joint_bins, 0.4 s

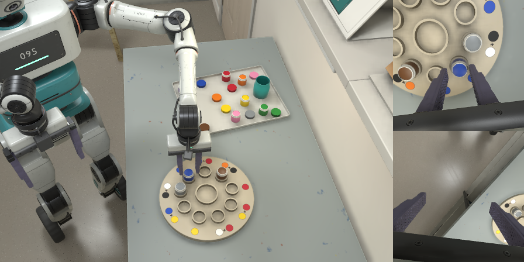R joints 115 25 -95 87 -67 97 -118, 466 -100 313, 0 0 -100, 0 100 0, 128. L joints 96 36 -114 75 -79 71 6, 553 258 71, 0 0 -100, -50 -86 0, 43. Torso joints 378. Camera 1108 -157 1123, -49 39 -78, 62 79 1

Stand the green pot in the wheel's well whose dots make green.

128 128 128 128 128 128 128 255 141 167 129 149 121 128 130 91 128
